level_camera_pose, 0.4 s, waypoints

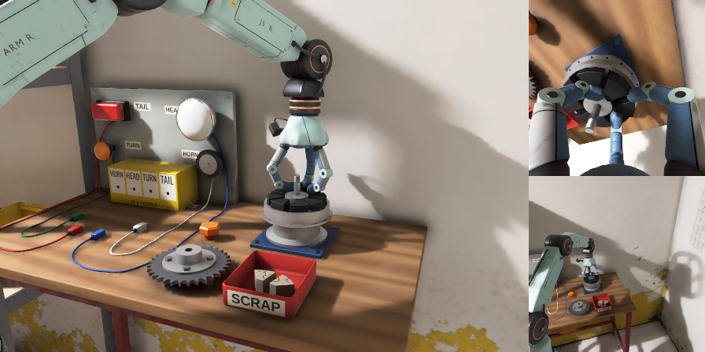R 73 275 844, -2 100 -8, 99 3 15, 35, tips 0 -27 132, 21 12 131, -22 12 132. Camera 365, 0 28 96, 100 1 0
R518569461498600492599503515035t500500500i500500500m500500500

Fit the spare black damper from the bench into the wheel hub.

R518569461498600492599503515045t500494500i506503501m495503500
